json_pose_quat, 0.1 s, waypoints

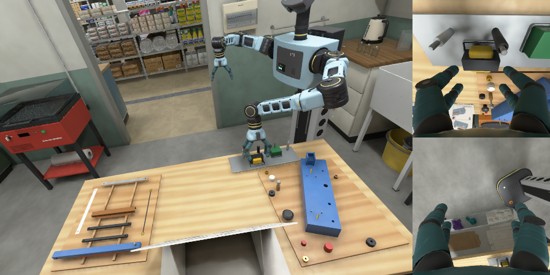R 362 -341 239, 0 0 -100, -87 50 0, 112, tips 19 -66 131, 19 66 131, -19 66 131, -19 -66 131. L 495 273 75, 11 30 -95, -96 29 -2, 75, tips 18 45 131, 19 -46 131, -19 -42 131, -19 42 131. Base. Camera 925 904 770, -23 -77 -60, -91 39 -14
{"right": {"position": [0.362, -0.341, 0.239], "rotation": [0.001, 0.500, -0.866, -0.002], "gripper": 0.112, "thumb": [0.019, -0.066, 0.131], "index": [0.019, 0.066, 0.131], "middle": [-0.019, 0.066, 0.131], "ring": [-0.019, -0.066, 0.131]}, "left": {"position": [0.495, 0.273, 0.075], "rotation": [0.136, -0.591, 0.790, 0.091], "gripper": 0.075, "thumb": [0.018, 0.045, 0.131], "index": [0.019, -0.046, 0.131], "middle": [-0.019, -0.042, 0.131], "ring": [-0.019, 0.042, 0.131]}, "base": [0.000, 0.000, 0.000]}

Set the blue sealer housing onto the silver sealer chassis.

{"right": {"rotation": [0.000, 0.498, -0.867, -0.001]}, "left": {"position": [0.496, 0.273, 0.080], "rotation": [0.134, -0.590, 0.790, 0.096], "gripper": 0.073, "thumb": [0.018, 0.044, 0.131], "index": [0.019, -0.045, 0.131], "middle": [-0.019, -0.044, 0.131], "ring": [-0.019, 0.043, 0.131]}, "base": [0.000, 0.000, 0.001]}
